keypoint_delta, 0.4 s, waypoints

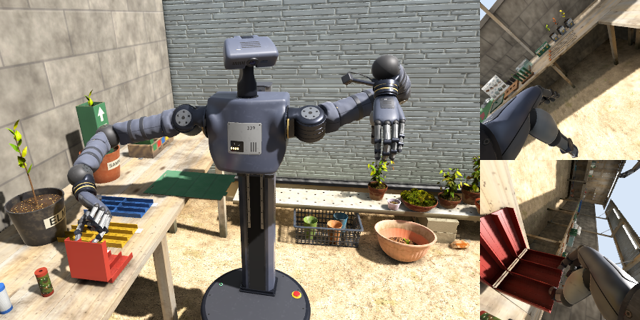R -439 547 777, -16 52 -84, 98 -1 -19, 23, tips 15 19 124, 15 70 125, 7 44 71, -10 40 63, -21 40 57. L 359 337 860, 0 100 0, 22 0 98, 96, tips 15 12 123, 21 -106 124, 4 -106 125, -13 -107 122, -28 -104 102. Base. Camera 688, -1 39 92, 100 4 0

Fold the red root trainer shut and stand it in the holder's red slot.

R508521547514493493485493499t500504500i500496499m500500500r500500500l500500500 L500500499 B500500500
